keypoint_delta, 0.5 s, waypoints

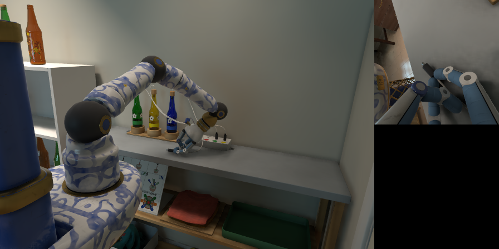R -39 413 993, -70 71 -1, 71 70 2, 14, tips 0 28 102, 8 -1 142, -9 -1 141. Base. Camera 424, 1 28 96, 100 -2 0

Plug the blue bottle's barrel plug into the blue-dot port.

R514464495517514539514502552t500500499i486498492m514499492 B500500500
